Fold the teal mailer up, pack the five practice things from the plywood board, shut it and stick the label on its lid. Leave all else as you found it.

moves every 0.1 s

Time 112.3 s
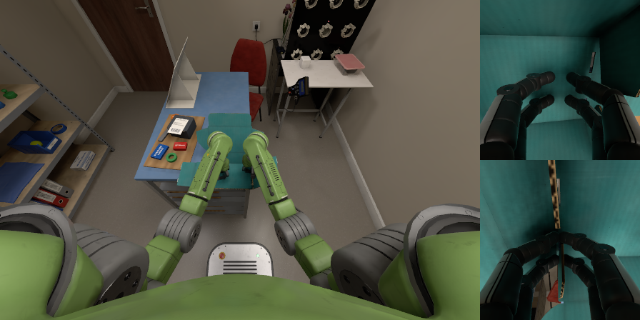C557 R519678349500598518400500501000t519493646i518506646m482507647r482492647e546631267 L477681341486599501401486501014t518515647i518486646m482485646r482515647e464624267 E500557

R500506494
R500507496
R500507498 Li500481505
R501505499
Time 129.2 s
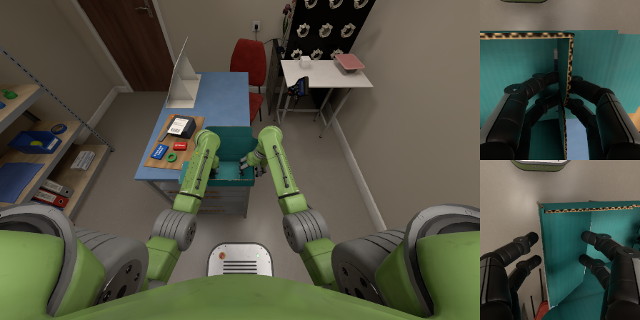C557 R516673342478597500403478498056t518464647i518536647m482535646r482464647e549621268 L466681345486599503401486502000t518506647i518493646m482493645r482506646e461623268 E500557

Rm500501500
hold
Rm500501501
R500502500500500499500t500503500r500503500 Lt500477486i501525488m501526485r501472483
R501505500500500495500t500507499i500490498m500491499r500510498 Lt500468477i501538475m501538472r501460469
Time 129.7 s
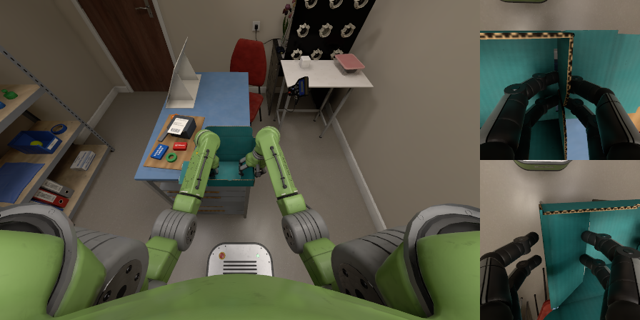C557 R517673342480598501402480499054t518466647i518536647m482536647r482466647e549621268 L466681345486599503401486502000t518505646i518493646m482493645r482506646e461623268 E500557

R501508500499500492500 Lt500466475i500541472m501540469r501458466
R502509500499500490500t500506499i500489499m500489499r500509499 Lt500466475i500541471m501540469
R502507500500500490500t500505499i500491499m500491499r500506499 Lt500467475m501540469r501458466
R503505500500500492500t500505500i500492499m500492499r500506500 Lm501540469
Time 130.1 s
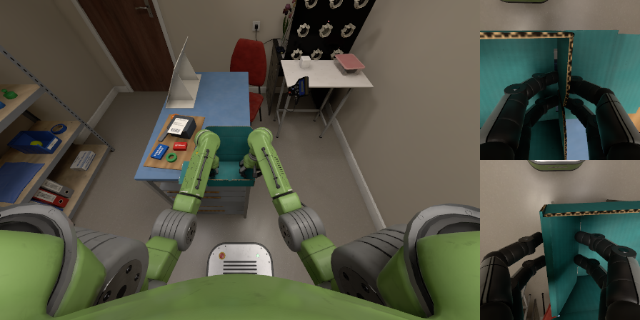C557 R518676341493600500400493500037t518473645i518526646m482527646r482475645e547621269 L466681345487599503401487502000t518505646i518493646m482494645r482506645e461623268 E500557

R504503500500500494500t500505500i500493499m500493499r500505500
R505502500500500495500t500504500i500493499m500493499r500505500
R504501500500500496500t500504499i500493499m500493499r500505499
R503501500500500497500t500504499i500493499m500493499r500505499
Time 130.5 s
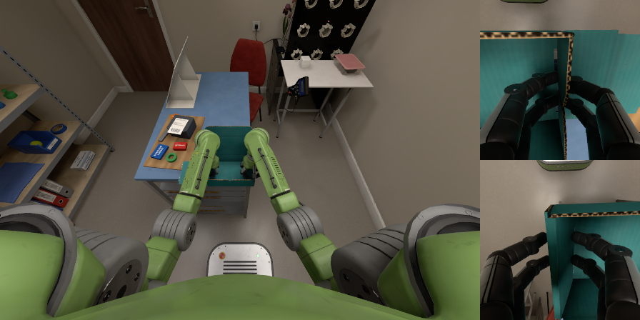C557 R519677341500600500400500500027t518479645i518522645m482522645r482481645e546621269 L466681345487599503401487502000t518505646i518493646m482494645r482506645e461623267 E500557

R502500500t500504499i500493498m500493498r500505499
Rt500504499i500492498m500492498r500505499
R502499500t500505500i500491498m500491498r500506499
R502499500t500505499i500490497m500490497r500507498
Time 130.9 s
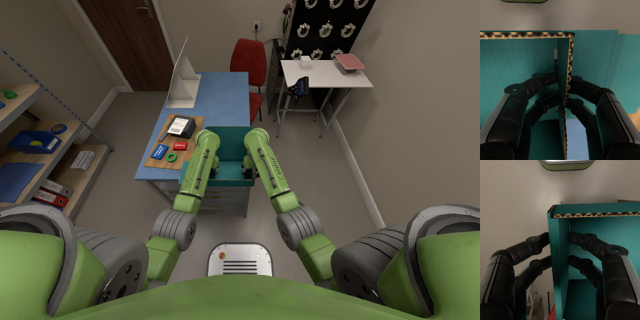C557 R520677341500600500400500500016t518484644i518516644m482516644r482486644e546621269 L466681345487599503401487502000t518505646i518493646m482494645r482506645e461623267 E500557

R502499500t500506499i500490497m500490497r500508498
R501498500t500506498i500489497m500489497r500510497
R500497500t500506499i500489497m500489497r500510497
R499497500t500507498i500489496m500489496r500511496
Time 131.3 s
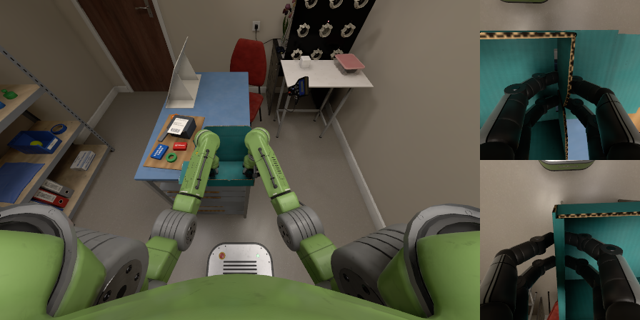C557 R520677341500600500400500500005t518489644i518510644m482511644r482489644e546620269 L466681345487599503401487502000t518505646i518493646m482494645r482506645e461623267 E500557

R500497500i500488495m500488495r500512495
R500497500t500508497i500488495m500487495r500514494
Ri500486494m500486494r500515494
R500503499t500509496i500485493m500485493r500515493
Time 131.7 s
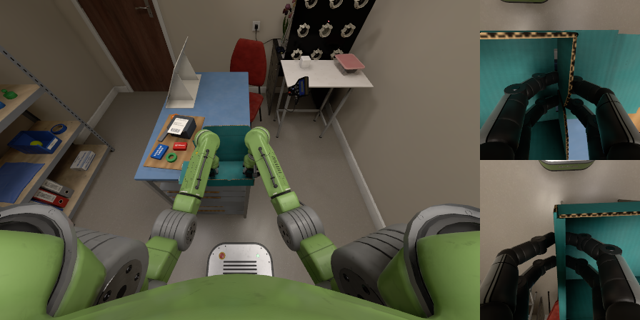C557 R520676341500600500400500500004t518490644i518510644m482510644r482490644e546620269 L466681345487599503401487502000t518505646i518493646m482494645r482506645e461623267 E500557

R500507500i500484492m500483492r500516492
R500510500t500510495i500483491m500483491r500518491
R499509500t500511495i500482491m500482491r500519491
Rt500512494i500481491m500481490r500520490
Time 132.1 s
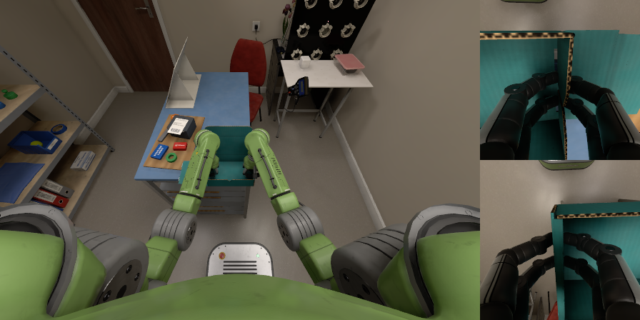C557 R520678342500600501400500500004t518490644i518509643m482509643r482490644e546621270 L465681345486599503401486502000t518505646i518493646m482494645r482506645e461623268 E500557

R500507499t500513494i500481490m500480490r500521489
Rt500514493i500480489m500479489r500522488
Ri500478489m500478488r500523488
Rt500515492i500477488m500477487r500524487
Rt500516492i500476487m500476486r500525486
Rt500511495i500483492m500482491r500519491 Lt500475484i500531482m500530481r500467478
Rt500503499i500495498m500495498r500506498 Lt500492496i500510496m500510496r500489495
Rt500499500i500501500m500501500r500499500 Lt500501500i500500501m500500501r500501500
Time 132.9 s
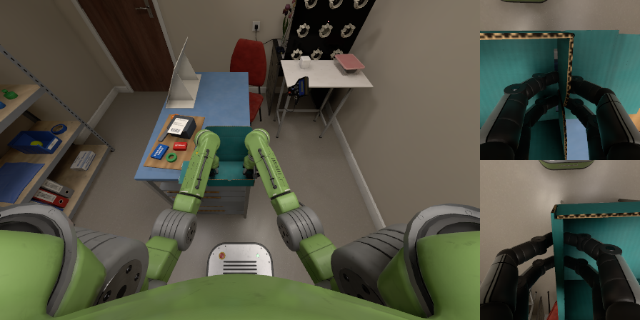C557 R520678342500600501400500500005t518489644i518510643m482510643r482489644e546621270 L466681345486599503401486502000t518506646i518493646m482493645r482507646e461623268 E500557

Rt500499500i500501500m500501500r500499500 Lt500501500i500499500m500499500
Rt500498500i500502500m500502500r500499500 Lt500501499i500498500m500498499r500501499
Rt500498500r500499500 Lt500501499i500496500m500498499r500501499
Ri500501500m500501500r500499500 Lt500506500i500492501m500493500r500505500
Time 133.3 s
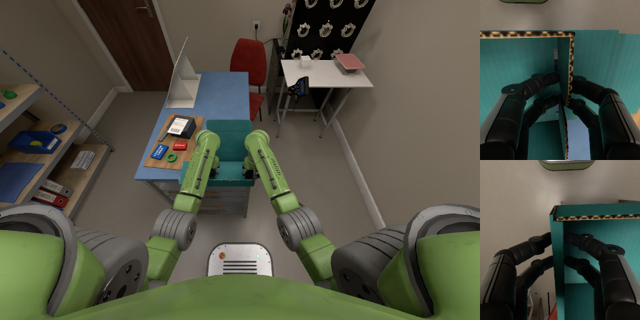C557 R521680341500600500400500499010t518487644i518512643m482513644r482487644e546622269 L466682345486599503401486502000t518509645i518492644m482491645r482509645e461623267 E500557

Lt500514500i500484502m500485501r500513500
Lt500516501i500481503m500483502r500512501
Rt500501500 Lt500516502i500479504m500482503r500508501
Rt500501500 Lt500508501i500480504m500484503
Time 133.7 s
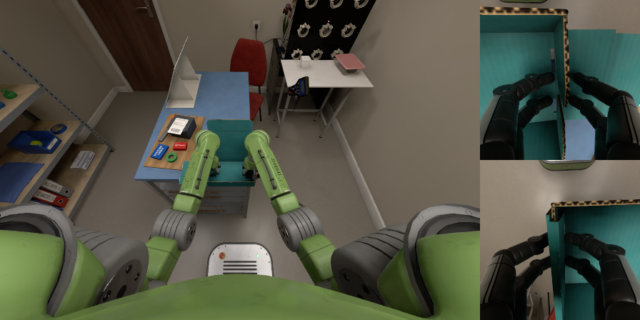C557 R521680341500600500400500499011t518486644i518513643m482513644r482486644e546622269 L465681345486599503401486502025t518525646i518485644m482481644r482521646e461623267 E500557

Lt500499500i500481504m500485503
Lt500495500i500481504m500486504
Rt500502499r500502499 Li500482505m500486504
hold
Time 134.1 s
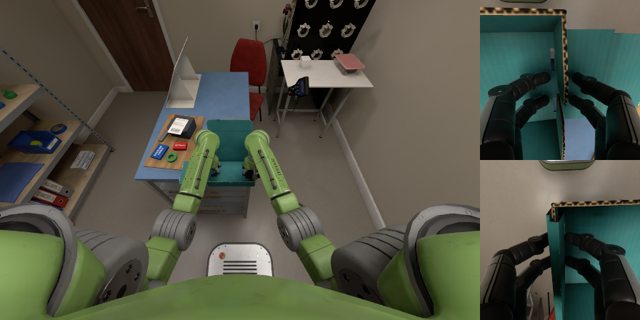C557 R521680341500600500400500499011t518486644i518513643m482513644r482486644e546622269 L465681345487599503401486502026t518522647i518479644m482477645r482521647e461623267 E500557

Li500483505m500487504
R499500500t500498500i500503501m500504501r500498500 L502504497t500505500i500478504m500482503r500505500
R498500501t500494501i500508502m500508502r500494501 L502490497499499499500t500510500i500471502m500475502r500511500
R496500502500500499500t500493502i500509503m500509503r500493502 L501474498499498498500t500515500i500464500m500469500r500516500
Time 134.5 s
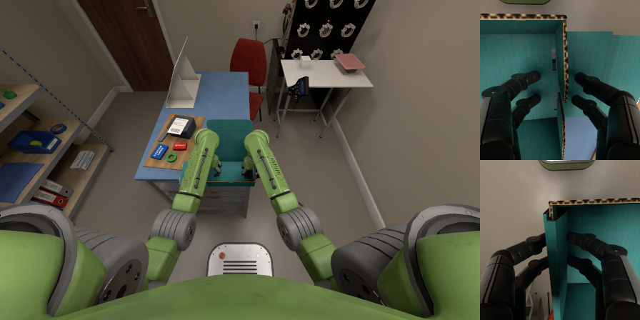C557 R520680341500600500400500500020t518482645i518518645m482518645r482482644e546621269 L466678344488599502401488502053t518528647i518459648m482459648r482527647e461622267 E500557

R495499502t500489502i500513502m500513502r500489502 L500461500499498497500t500517500i500473497m500479498r500518500
R495498501500500499500t500494502i500511502r500493502 L500458499499499497500t500518500i500492498m500491498r500519500
R496499501500500499500t500493501i500514501m500513501r500492501 L500457498499499497500t500518500i500499500m500495499r500519500
R496499501501500498500t500497500i500506500r500496500 L495462497497498496500t500516500i500499501m500495500r500517500e498482508
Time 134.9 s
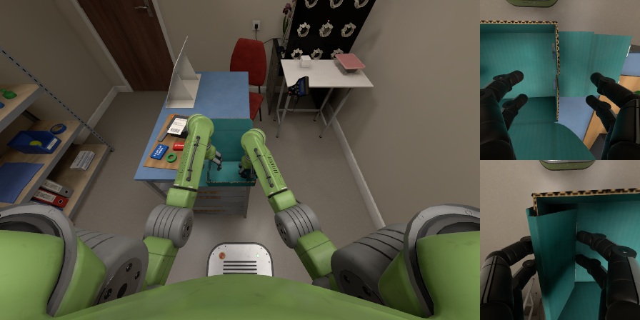C557 R518679342502600500400502499044t518473647i518532647m482532647r482473647e545621270 L466661344492600501400492500091t518551647i518444646m482444646r482550647e460615268 E500557

R495499502t500493500i500505500m500510500r500493500 L480479492492497493500m500497501e491490511
R495500502500500499500t500497500i500499500m500500499r500496500 L464497488488497490500m500499500
R495500502500500499500t500492499i500504499m500501499r500493500 L454507485486497487500
R495499502500500499500t500495500i500502500m500499500r500496500 L452509485486496486500
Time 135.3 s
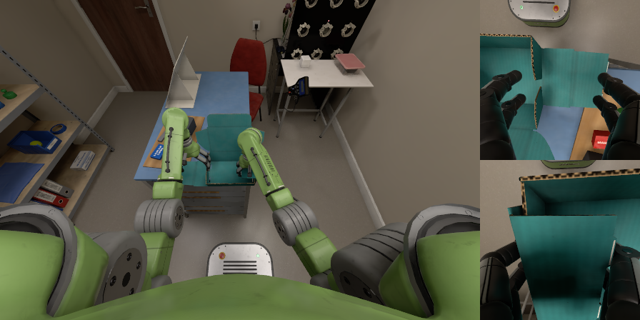C557 R516680343504600500400504499054t518465646i518535647m482536646r482466647e543620272 L452660339508599485400508496100t518558647i518441647m482442647r482558647e455610271 E500557

R495499502500500499500t500492500i500506500m500504500r500493500 L450510487489495486500
R495498502500500499500t500497500i500503500m500503500r500496500 L449511489491494485500
R495499502500500499500t500494500i500506500m500506500r500493500 L448512492494493484500
R496499501500500498500t500498500i500504500m500503500r500496500 L448513494496493484500
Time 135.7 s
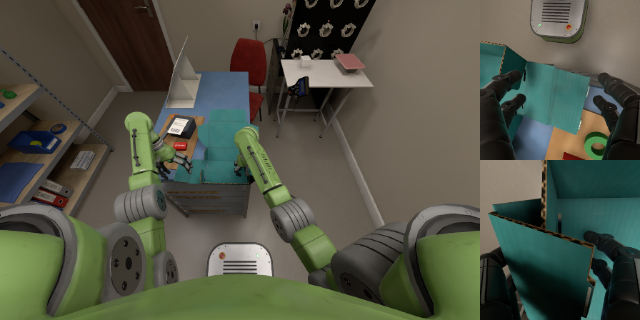C557 R514679344506600500400506500066t518459647i518540647m482540647r482460647e542620274 L431665335532592476406529485100t518558647i518441647m482442646r482558647e443606277 E500557

R496499502t500493500i500508500m500507500r500493500 L452515493498493484500
R496500502t500494500 L459516490501493485500
R498505500 L471518487506494486500
R500508499t500497500e499501501 L482520484510495487500e483523487
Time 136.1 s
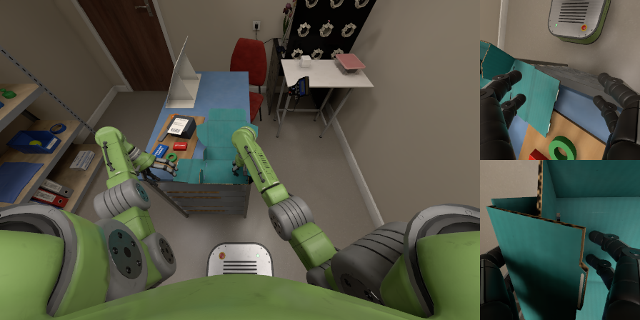C558 R513680345507600500400507499078t518452647i518546647m482545647r482455647e541619274 L417672330554583483416550479101t518558647i518441647m482442646r482558647e430607280 E500557

R501507499t500500499i500501500 L490521482512496487500
R502504498t500501500i500501500 L493522482513496487500
R502504498500500499500t500502500i500500501e499507501 L494522483514495487500e495512489
Rm500501500 L495525484513495488500
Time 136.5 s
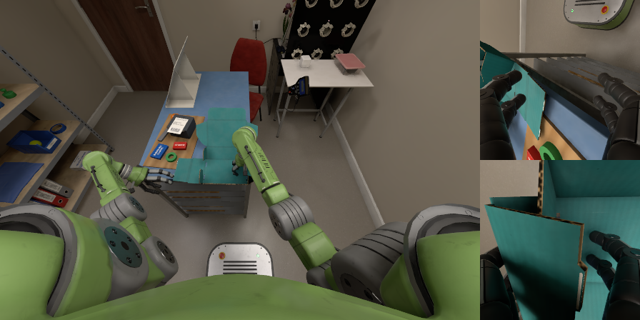C557 R513680346506600500400506500078t518453646i518547646m482546646r482455647e541619275 L414680325569572501429568485100t518558647i518441647m482442646r482558647e425614273 E500557

L495529487511496490500
Rt500501500 L498535491509498492500
L501542497506498496500
L503543501503499499500
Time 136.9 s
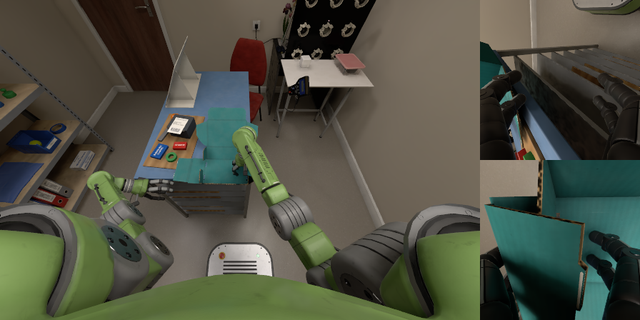C557 R513680346506600500400506499077t518453646i518546646m482546646r482455647e541620275 L414695322576564511437577491101t518558647i518441647m482442646r482558647e421622271 E500557

Rt500501500 L503528502
Rt500502500
hold
hold
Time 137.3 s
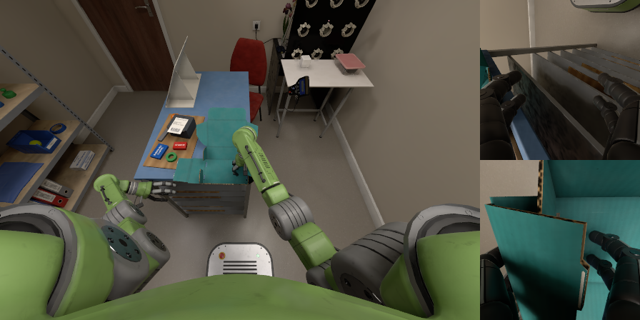C557 R513680346506600500400506499076t518454646i518546647m482546646r482455647e541620275 L414700323576564511436577491100t518558647i518441647m482442646r482558647e420626272 E500557

hold
L499496500t500498500m500501500
R504504497500499498500 L492480498499500501500t500493500i500506500m500506500r500495500
R506504495t500500501 L486463498497500503500t500490500i500511500m500508500r500489500
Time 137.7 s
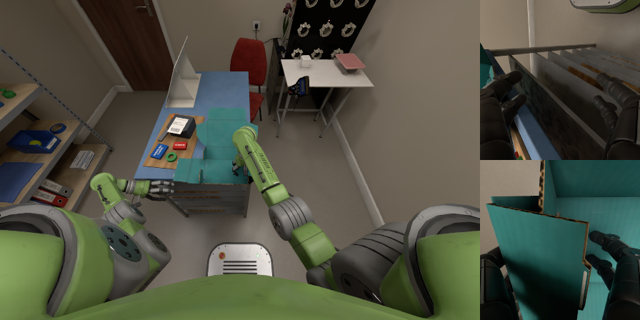C557 R513680345506600500400506499077t518455646i518547647m482546646r482455647e541620275 L412695322575565511435576490093t518554647i518444647m482445646r482556647e421624271 E500557

R507504493500499498500 L488454502495501506500t500489500i500511500m500513500r500489500
R508504491500498499500t500499500i500497500 L494455507492503509500i500512500m500513500r500489500
R509504492 L500458512490504512500i500512500m500512500r500489500
R508504493500498498500 L503459516488504515500t500497500i500505500m500505500r500496500
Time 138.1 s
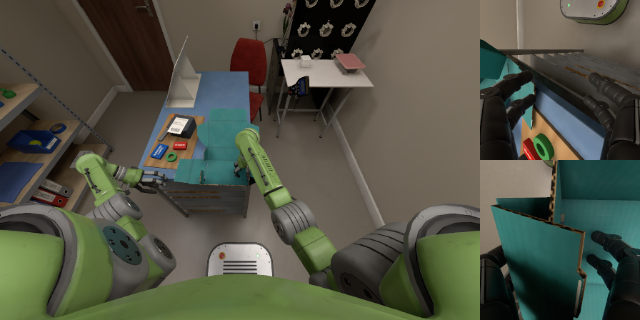C557 R515680344505600501400505497079t518454647i518549646m482547646r482455647e543621273 L409678326565576501425564485070t518545647i518459647m482459646r482542647e423614273 E500557

Ri500495501 L507462517489503516500t500495500i500505500m500504500r500495500
Ri500495501m500499500 L512464518491504516500t500493500i500505500m500505500r500494500
R503504497i500494501 L523470517495504515500t500490500i500511500m500510500r500489500
L535474517500504516500t500488500i500512500m500512500r500488500
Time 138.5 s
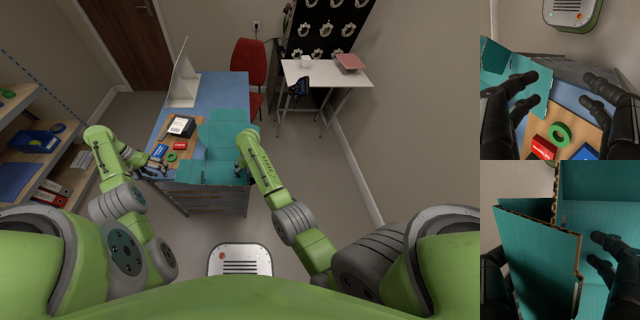C557 R516680343506600501400506497078t518454647i518548646m482547646r482455647e543621272 L415665333545589489411543483054t518536647i518466647m482466646r482534647e430605277 E500557

Ri500494501m500499501 L546478515505505516500t500488500i500512500m500512500r500488500
L554480515508506517500t500498500i500502500m500502500r500497500
Ri500493501 L556483516509505516500t500490497i500515496m500514496r500485496
Rm500498500 L556485518510504515500t500497500i500503500m500502500r500497500
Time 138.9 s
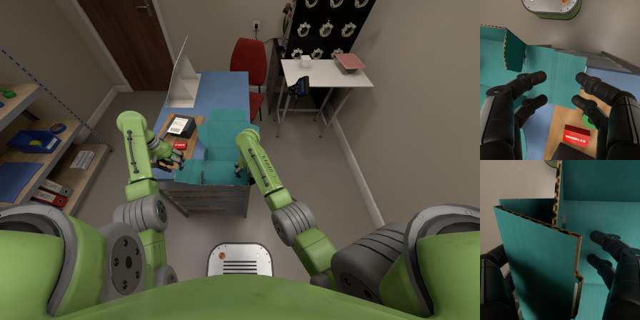C557 R516680343506600501400506497077t518454647i518547647m482547647r482454647e543621272 L435658340521598497403521493031t518525646i518478645m482478645r482522646e445606271 E500557

R502504497i500493501 L555488520511503513500t500493499i500509498m500508499r500491498
Ri500493501 L555490521512503512500t500483495i500523491m500523492r500476491
L554492521512502511500t500498500i500503500m500503500r500497500
Rm500501500 L550493520512502510500t500504502i500492503m500493503r500508503
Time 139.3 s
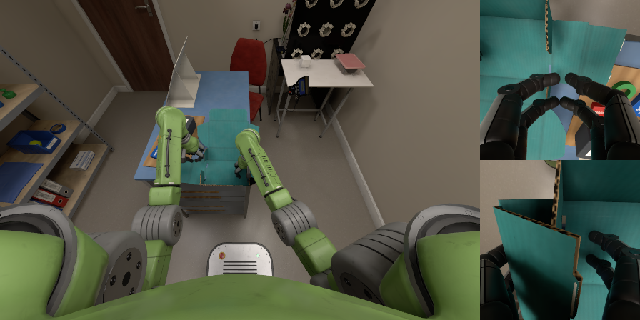C557 R516680343506600501400506497076t518454647i518546647m482545647r482454647e543621272 L456654350503599512400504498010t518516644i518490643m482489643r482510643e455610267 E500557

Rm500501500 L533495513508502506500m500485505r500516505
L514498505504501502500
hold
L499500499m500499500
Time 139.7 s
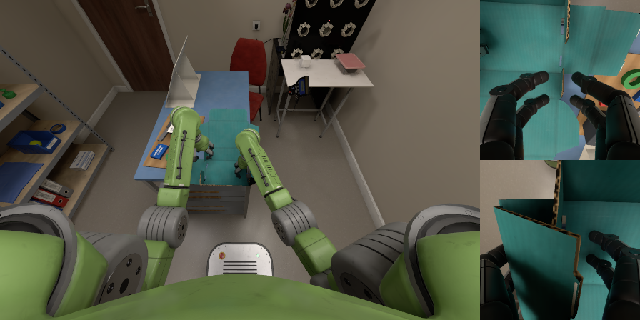C557 R515680343506600501400506497076t518454647i518546647m482546647r482454647e543621272 L462653352500598518400500500029t518523647i518477647m482477647r482523647e458611267 E500557

Ri500495500
hold
L499508503t500499500i500501500m500501500r500499500
L497523511
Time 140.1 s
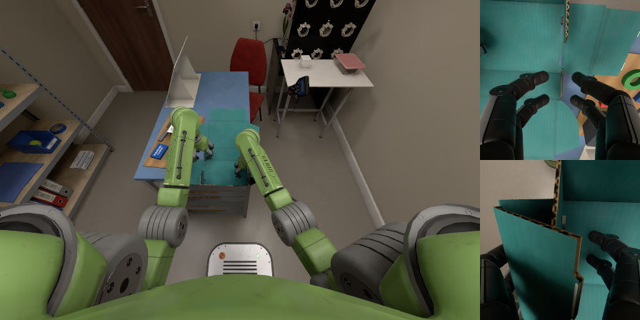C557 R515680343506600501400506497075t518454647i518545646m482546647r482454647e543621272 L461655353500598517400500499029t518522647i518478647m482477647r482523647e458612267 E500557

L496534514
Re499500500 L497537511e499519507
Ri500497501 L498535505
L499532501
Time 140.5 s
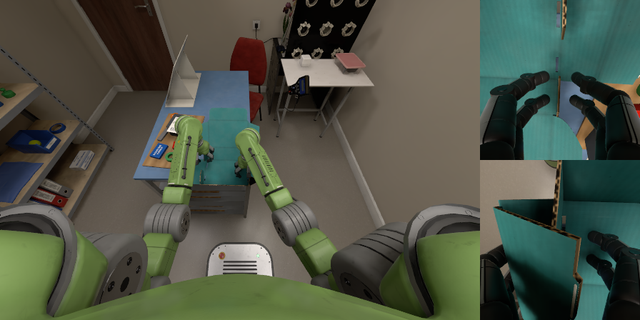C557 R516679343506600501400506496075t518454647i518545646m482546646r482454647e543620272 L460669357500599517400500500028t518522647i518478647m482478647r482522647e458617270 E500557

L501523499
L501511499
Ri500498501
Rm500499500
L500500499t500494500i500505500m500505500r500495500
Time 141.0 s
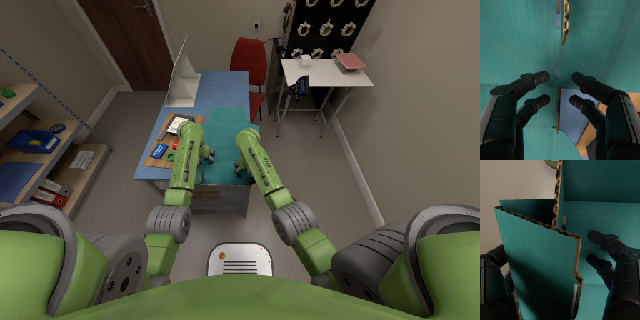C557 R516679343506600501400506496075t518454647i518545647m482546647r482454647e543620272 L460674357500598518400500500028t518522647i518478647m482478647r482522647e458620270 E500557

hold
Ri500499500 Lt500494500i500505500m500505500r500495500
Lt500494500i500505500m500505500r500495500
Lt500494500i500505500m500505500r500495500
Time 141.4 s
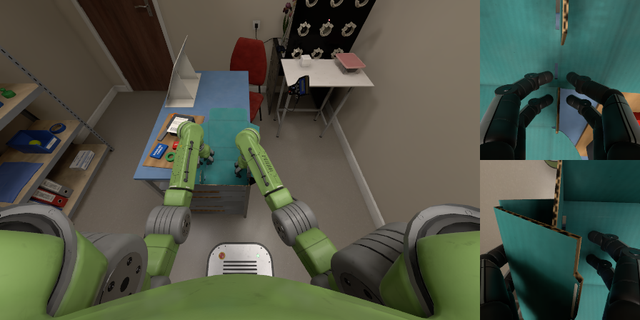C557 R516679343506600501400506496075t518454647i518545646m482546646r482454647e543620272 L460674357500598518400500500015t518515647i518484647m482483647r482517647e458620270 E500557

Lt500494500i500505500m500505500r500495500
Ri500500501 Lt500494500i500505500m500505500r500495500
Rm500500501 Lt500494500i500505500m500505500r500495500
Li500506500m500505500r500495500
